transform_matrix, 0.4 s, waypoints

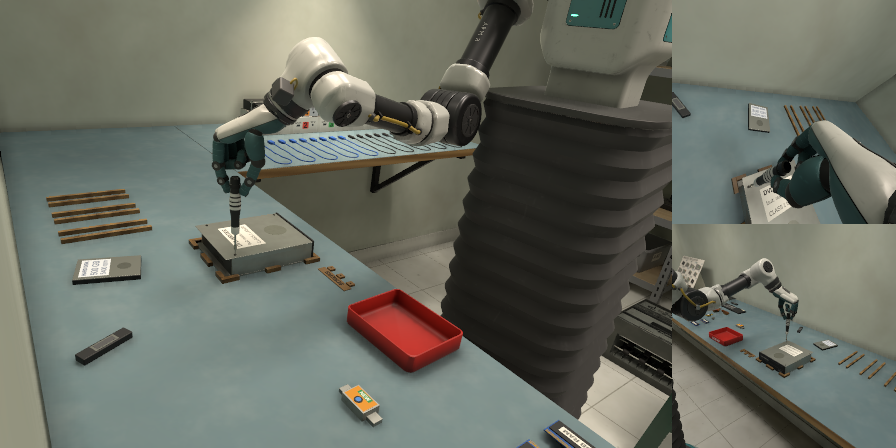R 577 -285 962, 6 -1 -100, 59 -81 4, 4, tips 15 33 124, 16 60 125, 7 44 67, -9 40 59, -20 38 54. Base. Camera 978 338 1226, -66 -64 -40, -72 68 9
matrix: 0.807 0.588 0.059 0.577 0.589 -0.808 -0.006 -0.285 0.045 0.039 -0.998 0.962; gripper: 0.004; thumb: 0.015 0.033 0.124; index: 0.016 0.060 0.125; middle: 0.007 0.044 0.067; ring: -0.009 0.040 0.059; little: -0.020 0.038 0.054
base: 0.000 0.000 0.000

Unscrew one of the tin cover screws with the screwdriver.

matrix: 0.059 0.997 0.045 0.579 0.997 -0.061 0.041 -0.287 0.044 0.043 -0.998 0.960; gripper: 0.000; thumb: 0.016 0.045 0.121; index: 0.017 0.049 0.122; middle: 0.007 0.044 0.068; ring: -0.009 0.040 0.060; little: -0.020 0.039 0.054
